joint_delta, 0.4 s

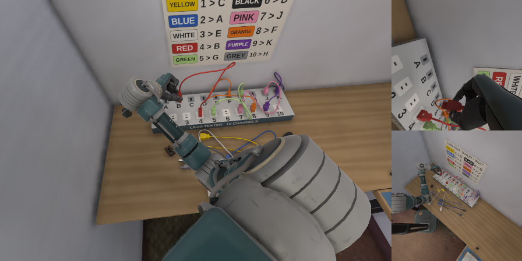R joints 19 9 -5 105 -45 -101 0, 493 -347 179, -36 -61 -71, 86 -51 1, 6, tips 12 33 124, 17 62 125, 7 45 62, -10 42 56, -22 42 51. Torso joints 785. Base. Head -45 57. Camera 103 -52 693, 38 -38 -84, -71 -71 0

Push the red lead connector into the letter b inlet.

R603497528275484562599494t506532485i505468484m500499501r500500501l500500500 B500500500
